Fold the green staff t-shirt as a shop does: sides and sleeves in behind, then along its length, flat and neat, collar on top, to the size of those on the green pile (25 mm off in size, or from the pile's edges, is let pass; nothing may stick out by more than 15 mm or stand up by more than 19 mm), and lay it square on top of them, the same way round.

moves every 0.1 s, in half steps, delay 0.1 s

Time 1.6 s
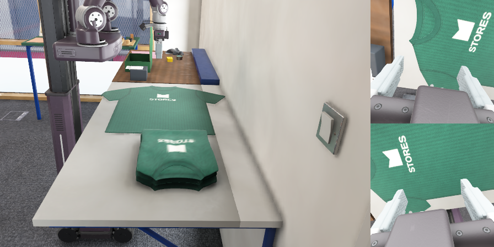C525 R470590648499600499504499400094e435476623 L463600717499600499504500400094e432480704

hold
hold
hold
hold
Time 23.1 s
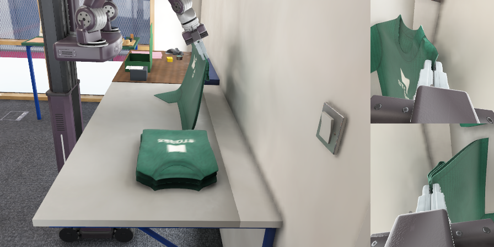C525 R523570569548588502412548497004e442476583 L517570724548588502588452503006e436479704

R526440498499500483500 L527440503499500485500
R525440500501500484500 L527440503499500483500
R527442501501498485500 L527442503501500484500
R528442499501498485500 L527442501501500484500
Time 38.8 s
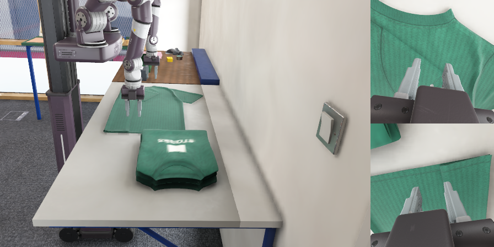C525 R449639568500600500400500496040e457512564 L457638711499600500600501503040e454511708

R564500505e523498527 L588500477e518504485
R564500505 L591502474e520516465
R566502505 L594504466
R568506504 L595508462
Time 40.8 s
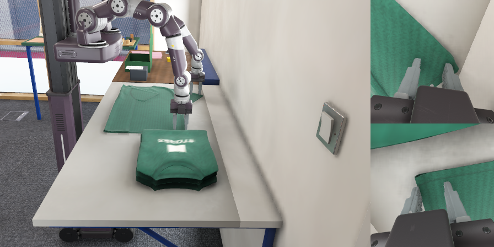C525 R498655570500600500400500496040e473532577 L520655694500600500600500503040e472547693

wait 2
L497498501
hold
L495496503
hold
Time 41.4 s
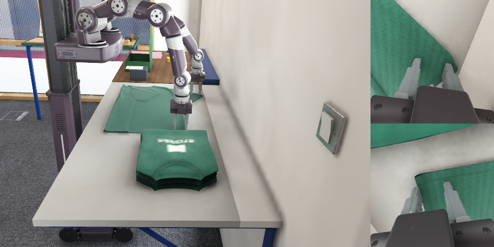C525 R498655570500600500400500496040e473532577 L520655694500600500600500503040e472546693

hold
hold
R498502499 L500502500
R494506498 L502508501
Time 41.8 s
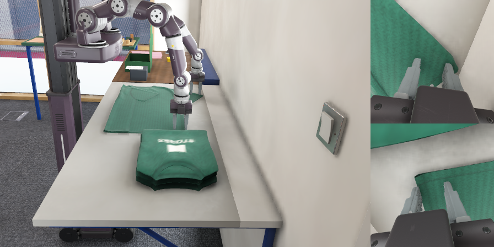C525 R498655570500600500400500496040e473532577 L520655695500600500600500503040e472547693

R492510497 L502512501
R492510497 L500512500
R494508498 L500510500
R496500499 L497508501
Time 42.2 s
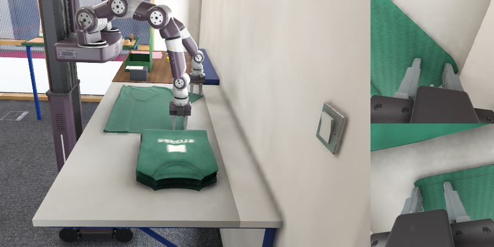C525 R496658570500600500400500496040e473534576 L521658694500600500600500503040e472550693

R498498499 L497504501
R498500499 L497506501
hold
R499500502 L497504501
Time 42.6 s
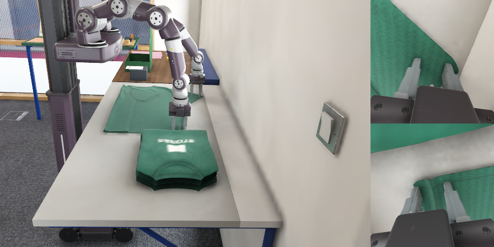C525 R496658570500600500400500496040e473535576 L521658695500600500600500503040e472551693

R499502502
hold
hold
R499502502
hold
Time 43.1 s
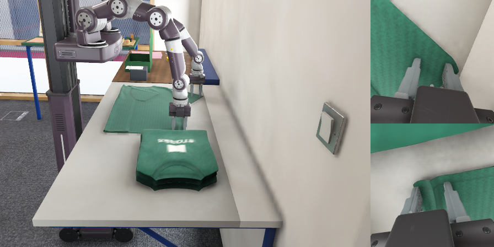C525 R496658570500600500400500496040e473535576 L521658695500600500600500503040e472551693

hold
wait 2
R498502499500500500490 L497504501500500500490
R498502499501500498490 L497504501500500500490
R499502502501500498490 L497504501500500500490
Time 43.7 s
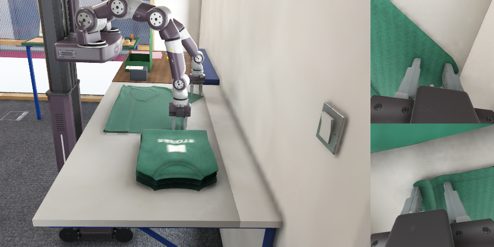C525 R496658570500600500400500497030e473535576 L521658695500600500600500503030e472551693

R499502502500500500490 L496504501500500500490
R499502502500500500490 L496504501500500500490
R497502501500500500490 L496504501500500500490
R497502501500500500493 L496504501500500500490
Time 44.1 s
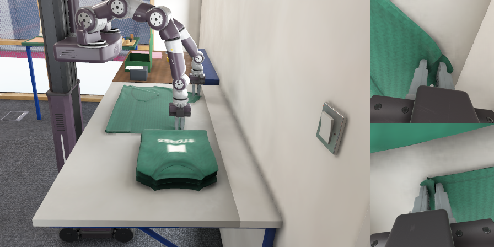C525 R496658570500600500400500497011e473535576 L521658695500600500600500503011e472551693

R497502501500500500494 L496506501500500500495
L496504501499500502495
hold
hold
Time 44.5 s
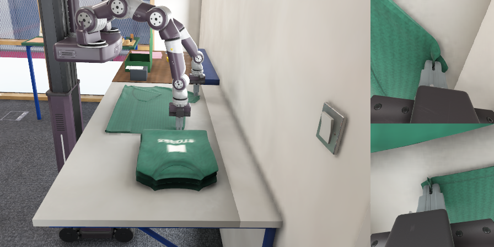C525 R496658570500600500400500497003e473535576 L521658695500600500600500503003e472551693

L496506501
hold
L496504501
R500504500
hold
R497502501
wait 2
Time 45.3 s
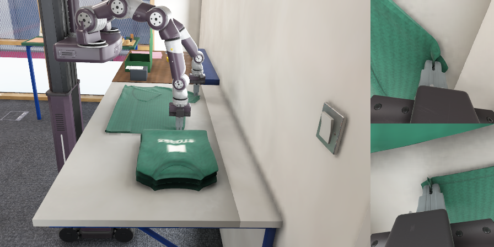C525 R496658570500600500400500497003e473535576 L521658695500600500600500503003e472551693

L496506501
hold
L496504501
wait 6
L496506501
R498504499
L496504501
hold
R497502501
hold
hold
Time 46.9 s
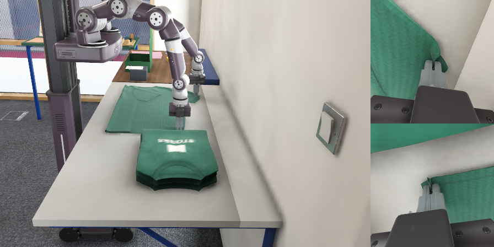C525 R496658570500600500400500497003e473535576 L521658695500600500600500503003e472551693

L496506501
hold
L496504501
R499504502
hold
hold
R498502499 L496506499
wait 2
L496504501
R497504501
hold
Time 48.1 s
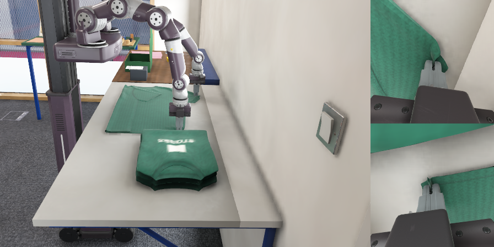C525 R496658570500600500400500497003e473535576 L521658695500600500600500503003e472551693

hold
R497502501
L496506501
hold
hold
R499504502 L496504501
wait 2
R498502499
hold
L496506501
hold
R497504501 L496504501
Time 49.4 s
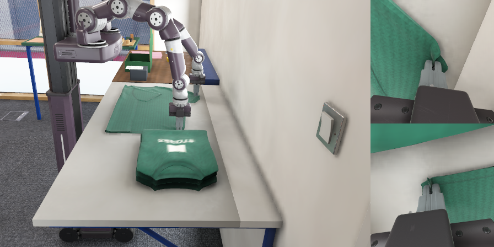C525 R496658570500600500400500497003e473535576 L521658695500600500600500503003e472551693

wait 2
R497498501 L496494501
R497494501 L496484501
R497488501 L494468500
R496484501 L492456499
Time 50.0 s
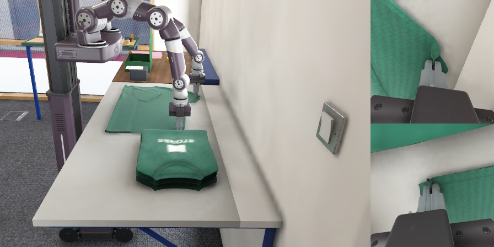C525 R496658570500600500400500497003e472534576 L521656695500600500600500503003e472547693

R494482500 L489450501
R494482500 L487452500
R494482500 L485452501
R494484500 L481454500
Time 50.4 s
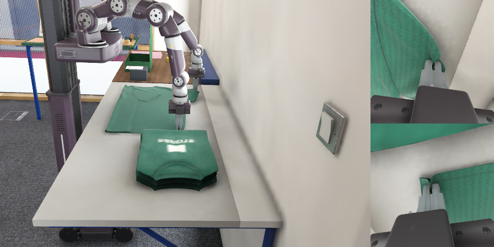C525 R496654570500600500400500497003e472530576 L519646694500600500600500503003e472536693

R494484500 L479456499
R491484501 L479458499
R491486501 L479466499
R494490500 L483474501
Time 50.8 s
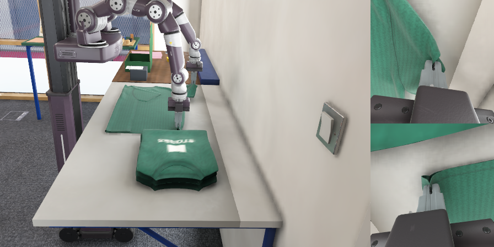C525 R494651570500600500400500497003e471527576 L515638694500600500600500503003e469526693

L489486501
hold
L497498501
R497498501
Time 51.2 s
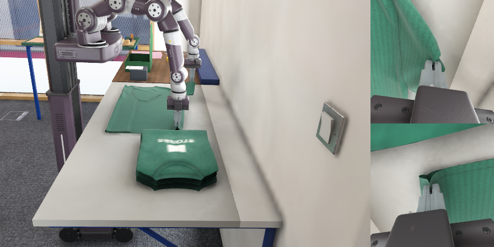C525 R494650570500600500400500497003e471527576 L513635694500600500600500503003e469524693

hold
hold
hold
R497496501 L494492500
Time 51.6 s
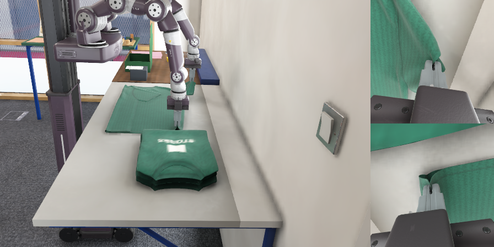C525 R494650570500600500400500497003e471527576 L513635694499600500600501503003e469524693

R496492501 L487484500
R494488500 L479476499
R489486501 L475468500
R489482501 L466464501
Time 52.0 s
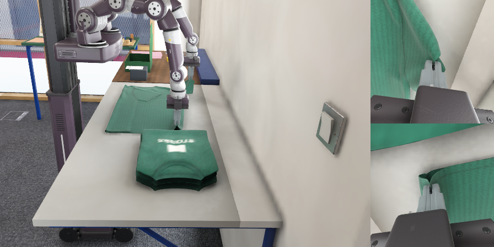C525 R493649570500600500400500497003e470525576 L510631694500600500600500503003e467518693

R487480500 L460462501
R485482499 L454462499
R487482500 L452464499
R487484502 L448468499
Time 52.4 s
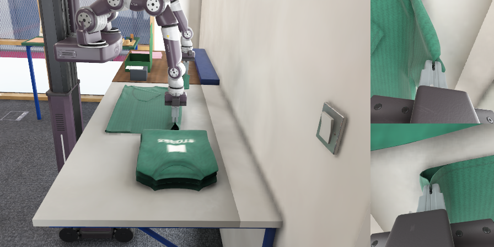C525 R491645569500600500400500497003e469521576 L501623694500600500600500503003e461508693

R487484500 L446472499
R483488501 L443476500
R485488499 L443478500
R483492501 L443482500
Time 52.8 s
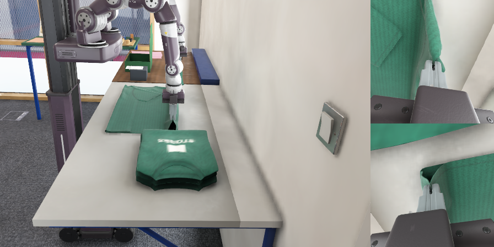C525 R488642569500600500400500497003e468518575 L490618693500600500600500503003e455500692

R483494501 L441486499
R483498501 L441490499
R483498501 L439494499
R481498500 L441500499
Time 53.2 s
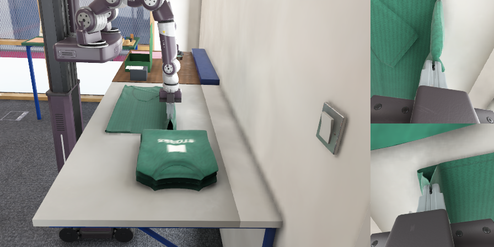C525 R485642569500600500400500497003e467517575 L478616693500600500600500503003e450495692

R481498500 L441504499
R481500500 L441506499
R479500499 L441510499
R479500499 L441514499
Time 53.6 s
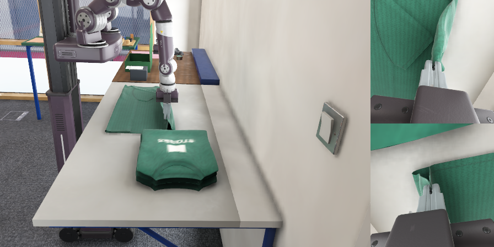C525 R481642569500600500400500497003e466516574 L466618693500600500600500503003e446493692

R479502499 L446518499
R477502501 L448522499
R477502501 L448524499
R477504499 L451526500e510520501
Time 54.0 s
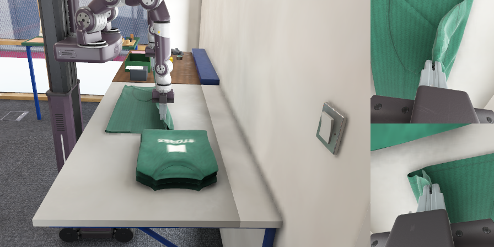C525 R477643569500600500400500497003e465516573 L455622692500600500600500503003e446496692

R479504499 L456528500e523524501
R481504500 L462528500e523528501
R483506501 L468526500e517528499
R483506501 L475522500
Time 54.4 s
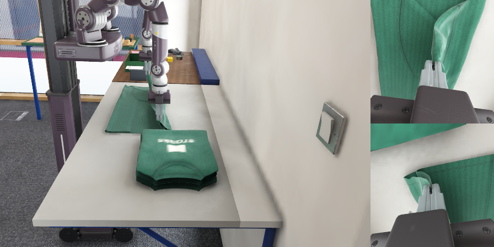C525 R473644569500600500400500497003e465517572 L447628692499600500600501503003e450501692

R485502501 L479518499
R487502500 L483516501
R489502501 L487512502
L491506501
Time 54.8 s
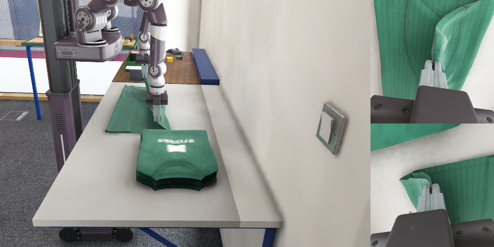C525 R471645569500600500400500497003e465518571 L444632692500600500600500503003e451505692

L496502501
hold
hold
hold
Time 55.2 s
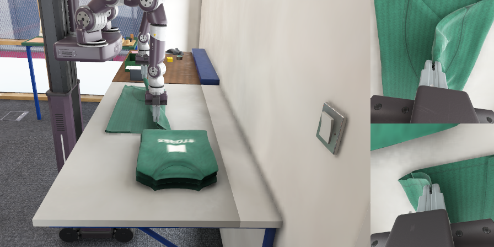C525 R470645569500600500400500497003e465518571 L443632692500600500600500503003e451506692

hold
hold
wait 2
R494498500 L496502501
R492500499 L494506500
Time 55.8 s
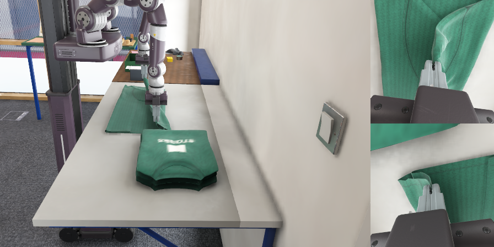C525 R470645569500600500400500497003e465518571 L443632692500600500600500503003e451506692

R487500500 L492512499
R483500501 L491516501
R481500500 L489518501
R479502499 L487520500
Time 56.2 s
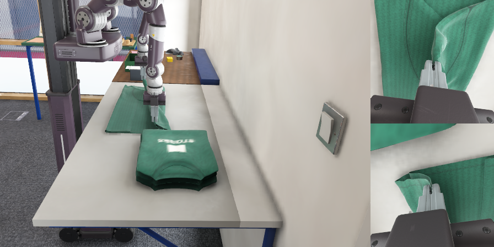C525 R468645569500600500400500497003e464518570 L442635692499600500600501503003e453510692

R479504499 L487520500
R479504499 L489520501
R479504499 L489522501
R479506499 L489522501
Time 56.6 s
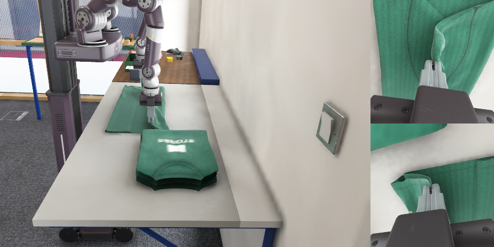C525 R464646568500600500400500497003e463519568 L440640691499600500600501503003e454515692

R477506499 L491522501
R479506499 L489522501
R479508499 L489522501
R479510499 L491522501
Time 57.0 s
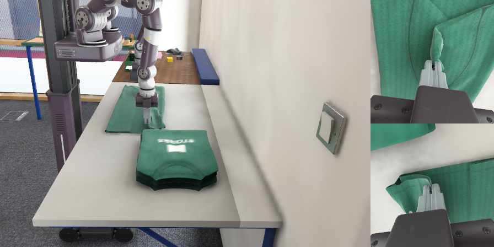C525 R460648568500600500400500496003e462521566 L438645691499600500600501503003e456521692

R482512498 L494520500
R484512499 L494520500
R485510499 L494518500
R487508500 L495514503
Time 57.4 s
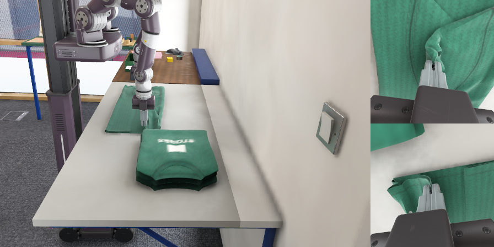C525 R456651568500600500400500496003e462524565 L437650691499600500600501503003e457526692

R489506501 L497510501
R492504499 L496508501
L497504501501500498500
hold
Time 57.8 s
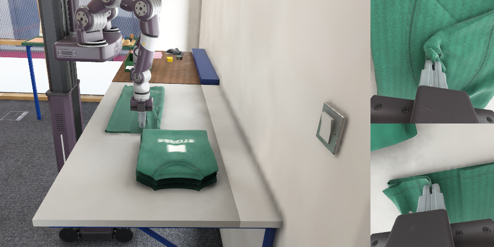C525 R454652567500600500400500497003e461525564 L436652691499600500600501503003e457528692

hold
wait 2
R502492501
R504486501
R508480501
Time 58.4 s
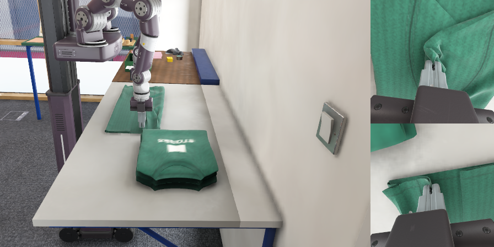C525 R455652567500600500400500497003e461524564 L436652692500600500600500503003e457528692

R513478500
R515480501
R515484501
R513490500
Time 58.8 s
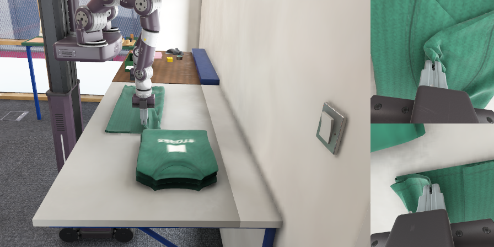C525 R458648567500600500400500496003e462520566 L436652692500600500600500503003e457528692

R513496500
R513502500
R512506502
R510510501
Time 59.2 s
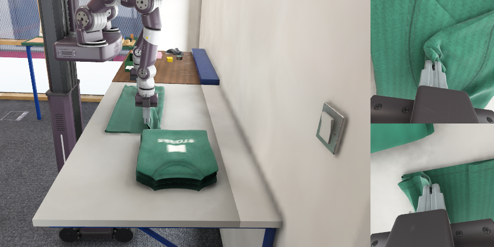C525 R461648567500600500400500497003e462520567 L436652692500600500600500503003e457528692

R508512501
R506512500
R504510501
hold
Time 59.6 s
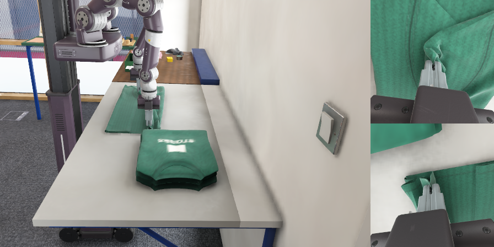C525 R463650567500600500400500497003e464523567 L436652692500600500600500503003e457528692

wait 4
R497498501
hold
hold
hold
R494500500
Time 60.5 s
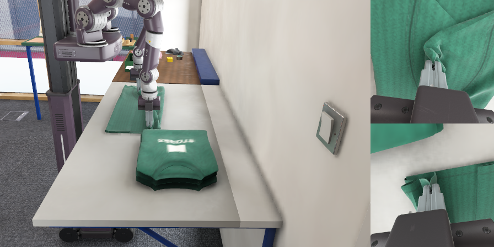C525 R463651568500600500400500497003e464523567 L436652692500600500600500503003e457528692

R487502500
R483504501
R480504502
R478506501
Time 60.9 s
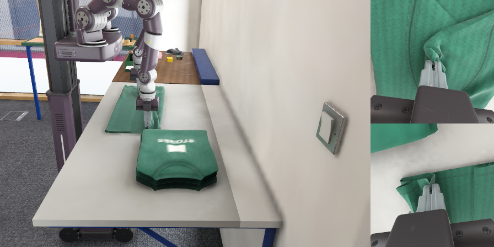C525 R460652568500600500400500497003e463524566 L436652692500600500600500503003e457528692

R477506499
R477506501
R478504501
R481504500
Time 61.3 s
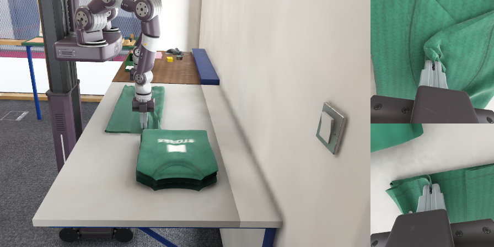C525 R456653568500600500400500497003e462526564 L436652692500600500600500503003e457528692

R485502499
hold
R496498501
hold
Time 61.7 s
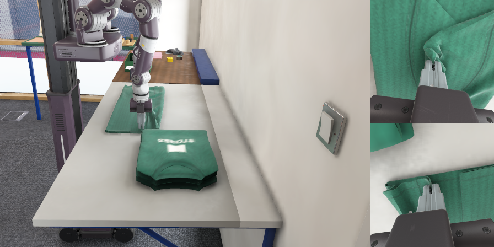C525 R454654567500600500400500497003e461527563 L436652692500600500600500503003e457528692

hold
hold
R497500501500500500531
hold
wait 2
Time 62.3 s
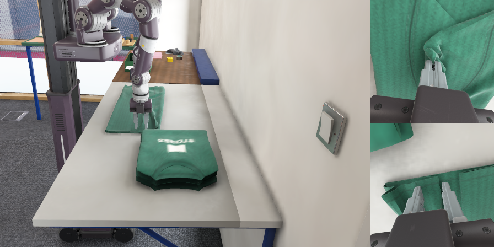C525 R454654567500600500400500497034e461527563 L436652692500600500600500503003e457528692

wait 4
R500496500
R500492500
R501486503
R503480503
R505476504
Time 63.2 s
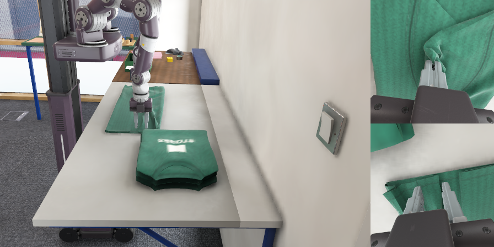C525 R454652567500600500400500497034e461524564 L436652692500600500600500503003e457528692

R504474506
R505474504
R503476503
R503480503
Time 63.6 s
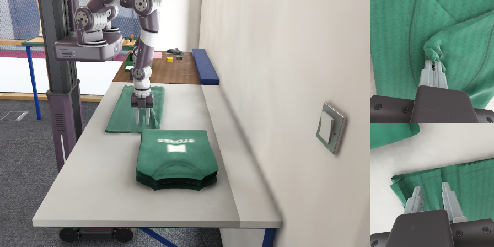C525 R456647568500600500400500496034e461519566 L436652692500600500600500503003e457528692

R501488503
hold
hold
R508506503
